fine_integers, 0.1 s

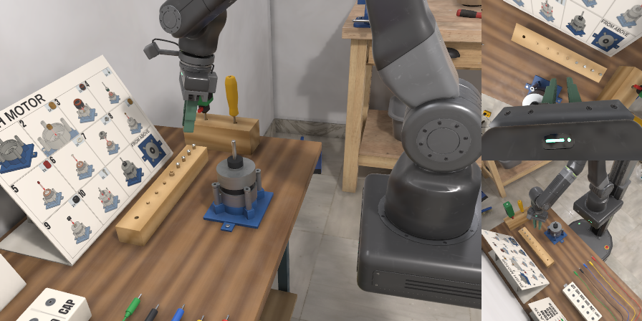R 535 -85 173, 22 11 -97, 45 -89 0, 20. Camera 178 674 579, 27 -81 -52, -96 -27 -7
53549,-8464,17301,-29770,-7073,-3675,1967

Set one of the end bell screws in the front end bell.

57096,-9980,13740,-30280,-6906,-1676,1967
